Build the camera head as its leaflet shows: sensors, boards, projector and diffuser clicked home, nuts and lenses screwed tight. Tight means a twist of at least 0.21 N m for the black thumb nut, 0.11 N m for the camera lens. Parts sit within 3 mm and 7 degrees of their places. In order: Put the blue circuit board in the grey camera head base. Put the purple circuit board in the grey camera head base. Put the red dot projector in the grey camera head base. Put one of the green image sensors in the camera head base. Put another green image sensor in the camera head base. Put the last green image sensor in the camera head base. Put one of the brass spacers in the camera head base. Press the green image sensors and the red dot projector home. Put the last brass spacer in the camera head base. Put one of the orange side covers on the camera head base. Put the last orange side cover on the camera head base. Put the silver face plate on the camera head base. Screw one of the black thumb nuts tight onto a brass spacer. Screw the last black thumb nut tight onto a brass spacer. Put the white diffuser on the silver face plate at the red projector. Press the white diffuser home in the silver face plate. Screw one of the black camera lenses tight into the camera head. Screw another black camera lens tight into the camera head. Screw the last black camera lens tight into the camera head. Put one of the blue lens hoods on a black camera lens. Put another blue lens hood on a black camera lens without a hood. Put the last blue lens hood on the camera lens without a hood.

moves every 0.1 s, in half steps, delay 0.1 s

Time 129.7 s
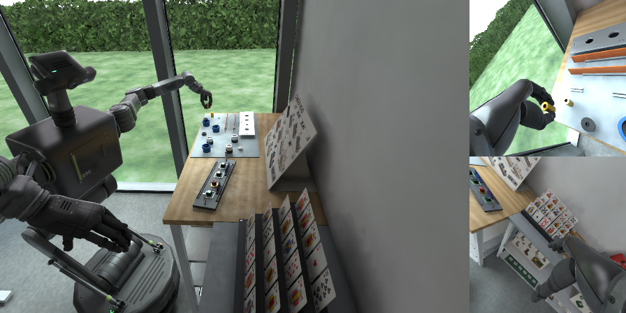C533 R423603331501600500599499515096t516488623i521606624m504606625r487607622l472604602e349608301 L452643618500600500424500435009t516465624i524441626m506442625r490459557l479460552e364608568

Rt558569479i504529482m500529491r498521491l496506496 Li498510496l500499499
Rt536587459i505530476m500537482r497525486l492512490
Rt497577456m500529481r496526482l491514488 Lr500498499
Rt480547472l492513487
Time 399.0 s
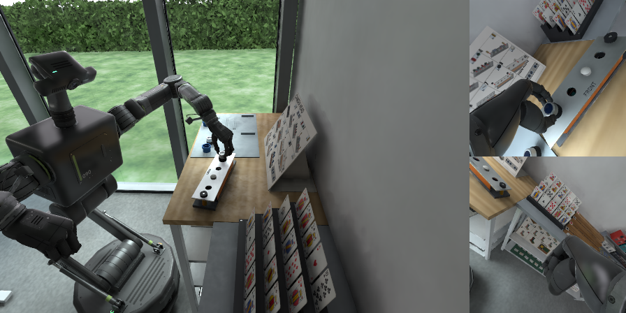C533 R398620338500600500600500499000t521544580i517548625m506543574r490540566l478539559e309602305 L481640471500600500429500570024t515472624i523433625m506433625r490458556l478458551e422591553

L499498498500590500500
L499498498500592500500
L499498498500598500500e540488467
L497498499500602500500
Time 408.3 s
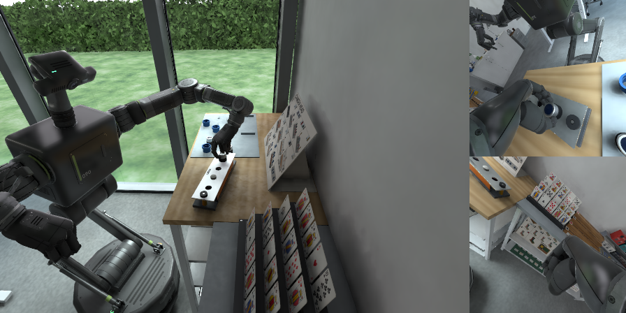C533 R398620338500600500600500499000t521544580i517548625m506543574r490540566l478539559e309602305 L482640471500600501567499574031t515477625i524431625m507431626r489457556l478459551e440589535

L498498501497382499500t500502500r500500504l500501503
L498496501497386499500r500501503l501501505e427506571
L498498501499392498500r501503504l501501504
L497496499499400498500r501502504l501501504
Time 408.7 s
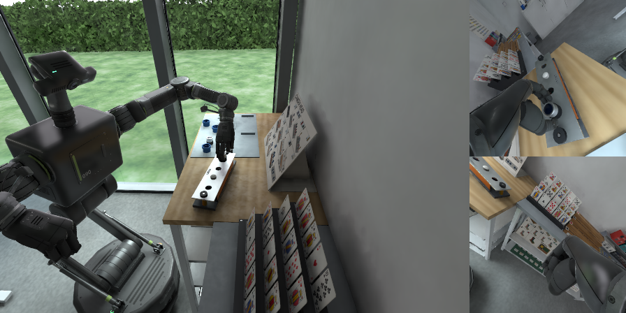C533 R398620338500600500600500499000t521544580i517548625m506543574r490540566l478539559e309602305 L482640471499600501494499600039t515480625i524427625m507427626r490458561l478460556e427590549

L499498498499406498500r500501505
L500498500499410498500r500500502
L500498500499414498500r500500502l500500501
L500496500497442499500
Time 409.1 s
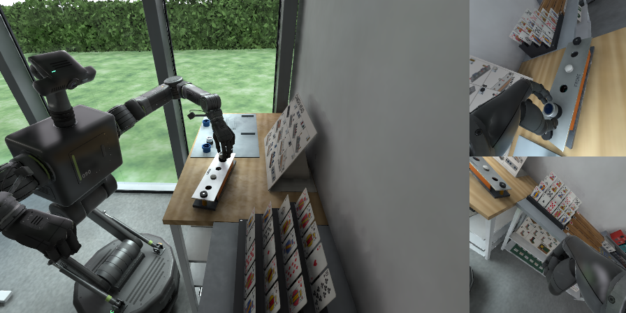C533 R398620338500600500600500499000t521544580i517548625m506543574r490540566l478539559e309602305 L481640471500600501435499576039t515480625i524427625m507427626r490460565l479461559e422591553

L501496497497474499500
L500498500500494500500
hold
hold
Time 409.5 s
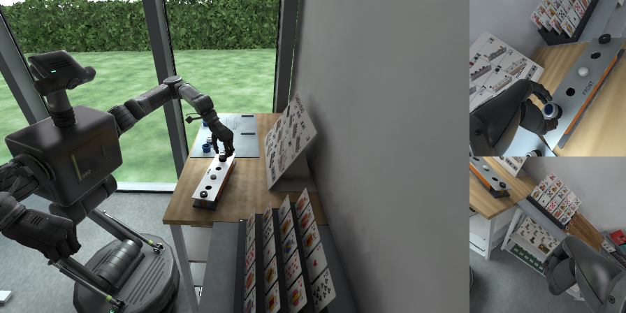C533 R398620338500600500600500499000t521544580i517548625m506543574r490540566l478539559e309602305 L481640471500600500422500563039t515480625i524427625m507427626r490460566l478461560e421591553

L500498500500504500500t500494500i500505500m499506500
L500500500500508500500t500488500i500511500m499511500
L500500500500514500500t500494499i500503500m500503499r500500499
L500500500500520500500t501484496i499507498m500507497r500499498l501500498
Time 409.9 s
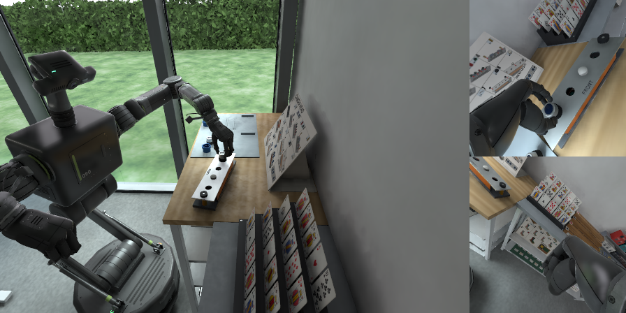C533 R398620338500600500600500499000t521544580i517548625m506543574r490540566l478539559e309602305 L482640471500600500424500566027t515474625i524433626m506433626r490460566l478461560e421591553

L498500501500532500500t503472490i498512496m500512494r500500497
L500498500500546500500t503466486i498516494m499516493r500500497l501500497
L500498500500564500500i498517494m499516493r500500497
L500498500500578500500t503466485i498518494m499518493r500500497l501500497
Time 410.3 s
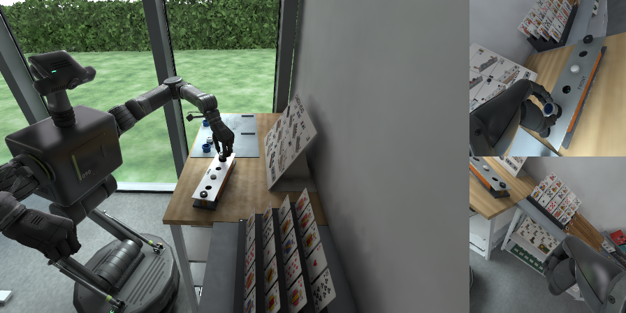C533 R398620338500600500600500499000t521544580i517548625m506543574r490540566l478539559e309602305 L481640471500600500443500582024t516472624i523433625m506433625r490460563l479461557e422592553

L500498500500590500500r500500497
L500498500500596500500t503467486r500500497l500500498
L499498498500600500500t502468487m501517494r500500497l500500498
L499498498500598500500t502469487i498517495m501516494l500500498
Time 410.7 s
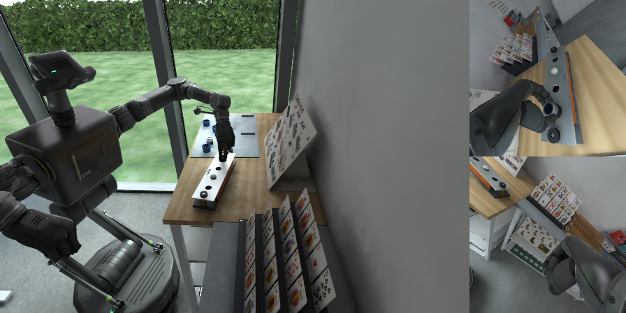C533 R398620338500600500600500499000t521544580i517548625m506543574r490540566l478539559e309602305 L482640471500600500501500600023t517471624i524433625m505434625r491460559l479461554e431592546

L497498499500590500500t500470488i498516495m500515494r499499498l500499498
L497498499500578500500t498471489i498515496m500513495
L496498500500570500500t496472489i498514496m500512495l500499499
L496498500500566500500t496473490r500498499l500499499e538490448
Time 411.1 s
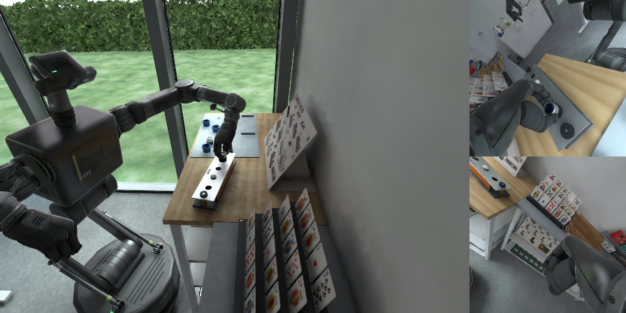C533 R398620338500600500600500499000t521544580i517548625m506543574r490540566l478539559e309602305 L482640471500600500556500583023t521472624i524433625m505435625r490459557l479460552e440592535

L495498502502566499500t492474490m501510496
L495498502502568499500t489475491l500499499e532484446
L498498501502568499500t488475491i499511496m501509496r500499499
L502498499500566500500t487476491i499509497
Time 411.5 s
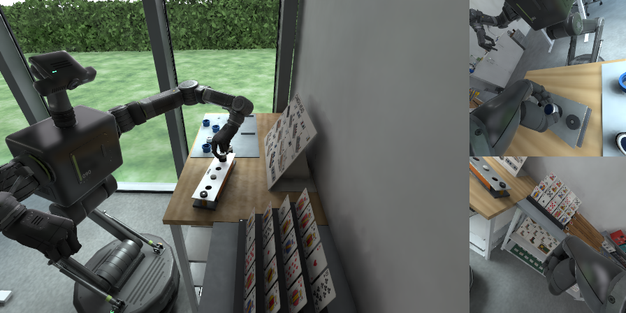C533 R398620338500600500600500499000t521544580i517548625m506543574r490540566l478539559e309602305 L481640471500600500587501550021t523471624i523436625m506435625r490458556l478459551e446590526

L501498497500568500500m500511496
L502498495501566497500t485479491i499507498m500513495e520490453
L500496491501546497500
L499496489501522497500
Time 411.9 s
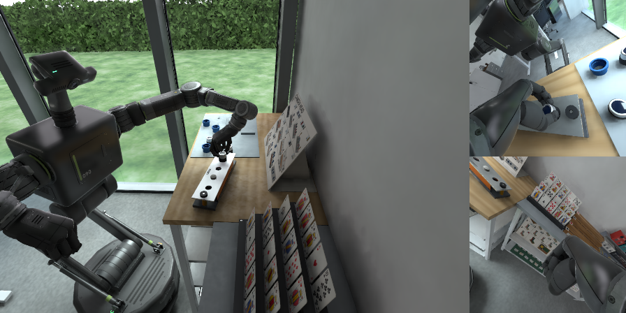C533 R398620339500600500600500499000t521544580i517548625m506543574r490540566l478539559e309602305 L481640472499600500600501508015t524467623i523439624m506434625r490457556l478458551e449589518

hold
L500496487499502498500t484483493i499503499m500514494
hold
hold
L500494491t494491497i500501500m500508497
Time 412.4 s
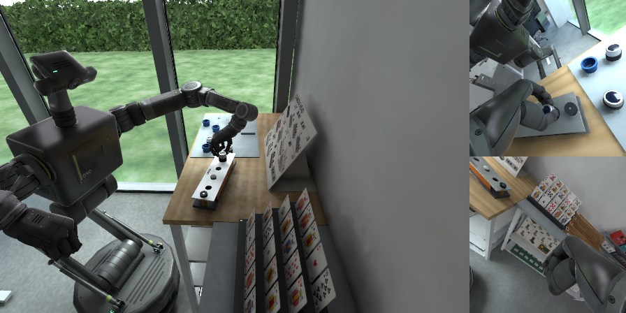C533 R398620339500600500600500499000t521544580i517548625m506543574r490540566l478539559e309602305 L481640473499600500600501503014t524466623i523440623m506434625r490457556l478458551e450589517

L499494494t498498500m500502500
Lt500501500i500499500m500499500
Lt499501500i500499500m500499500
Lt498502500i500498500m500498500
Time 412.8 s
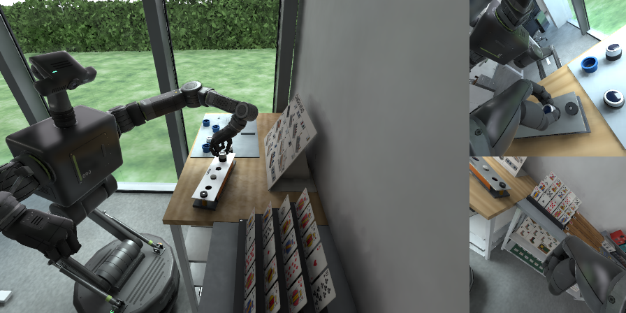C533 R398620338500600500600500499000t521544580i517548625m506543574r490540566l478539559e309602305 L481640472499600500600501503018t527468623i524438624m506432625r490457556l478458551e450589518

L501492497t497502500i500498500m500498500
L499470498t493510500i500492500m500493499r500502502l500501502
L497450503501496497500t490516501i500486501m500491500r500501503l500501503e493474503
L491448519501484497500t489515501i500487501m500494500r500502507l501502506e486476522
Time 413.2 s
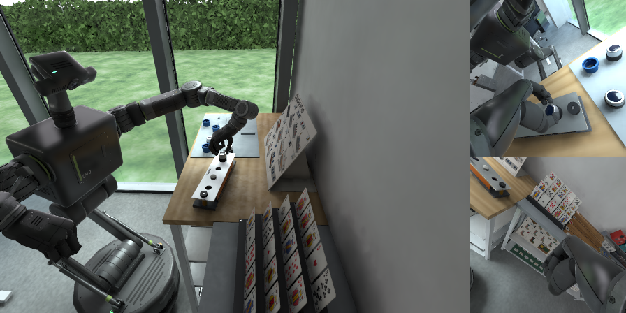C533 R398620338500600500600500499000t521544580i517548625m506543574r490540566l478539559e309602305 L481635471500600500600500503036t520478624i524429625m506425625r490459557l478459552e449587517

L485464540500472500500t495507501i500494501l500500504e476482544
L481480550500464500500t498501500l500500502e466496561
L480488553500462500500r500500502l500500502
L482492552500460500500t500499500r500500502
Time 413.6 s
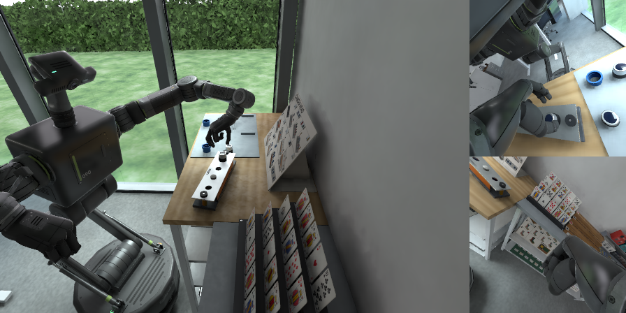C533 R398620338500600500600500499000t521544580i517548625m506543574r490540566l478539559e309602305 L478630480500600500597500525047t515484624i524423626m506423625r490460563l478460557e444585528

L482492552500460500500r500500502
L481498550500460500500r500500502l500500501
L479504551500462500500
L479510551500462500500l501500501
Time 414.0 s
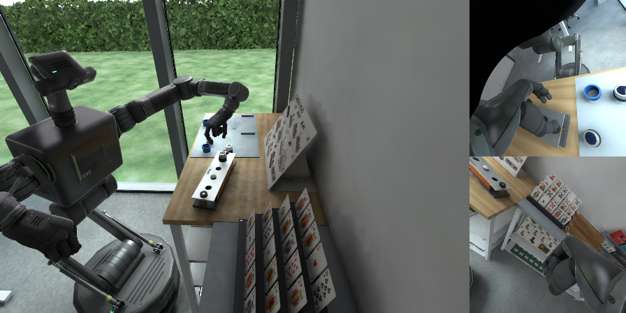C533 R398620338500600500600500499000t521544580i517548625m506543574r490540566l478539559e309602305 L475630490500600500586500551046t515484624i524423626m506423625r490460566l478460558e435588540

L479512551500460500500l501501501
L481512550500462500500
L481512550500462500500
L481512550500462500500
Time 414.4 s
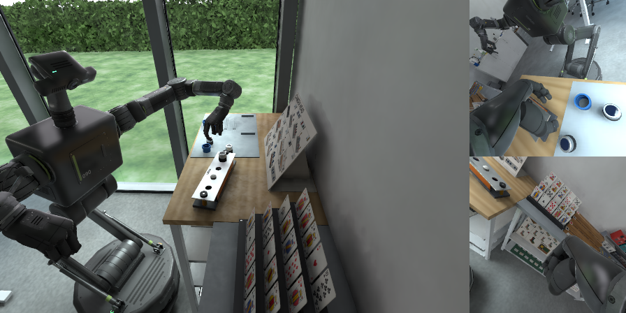C533 R398620338500600500600500499000t521544580i517548625m506543574r490540566l478539559e309602305 L471632501500600500570500572046t515484624i524423626m506423625r490460566l479461559e425593551

L479512551500460500500
L481512550500462500500
L481512550500462500500
L481512550500462500500
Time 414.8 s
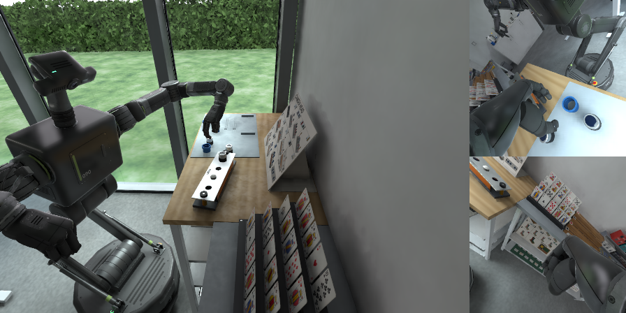C533 R398620338500600500600500499000t521544580i517548625m506543574r490540566l478539559e309602305 L468635511500600500548500588046t515484624i524423626m506423625r490460566l479461559e414599559

L481512550500460500500
L481514550500460500500
L481514550500462500500
L483520545500466500500e447534513
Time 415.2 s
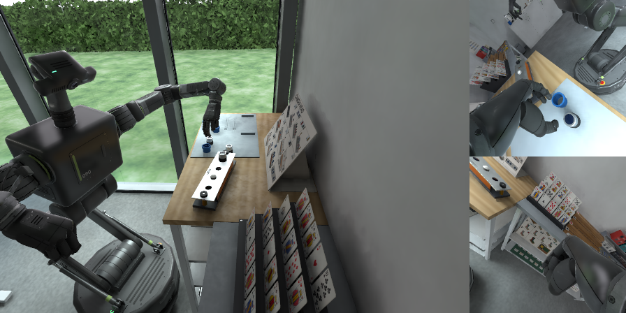C533 R398620338500600500600500499000t521544580i517548625m506543574r490540566l478539559e309602305 L464638521500600500522500598046t515484624i524423626m506423625r490460566l479461559e402605564

L485522540500470500500e450536512
L491516524500480500500
hold
hold
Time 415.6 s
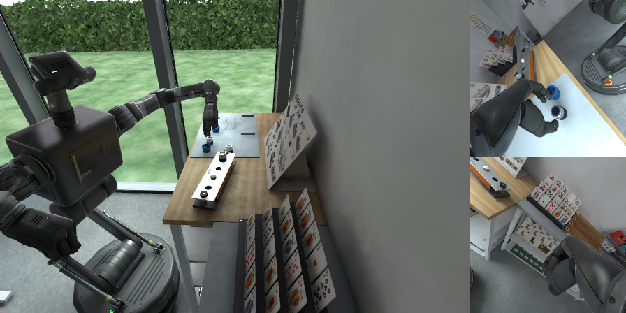C533 R397620338500600500600500499000t521544580i517548625m506543574r490540566l478539559e309602305 L462642527500600500507500600046t515484624i524423626m506423625r490460566l479461559e395610566

hold
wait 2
L501500497
hold
hold
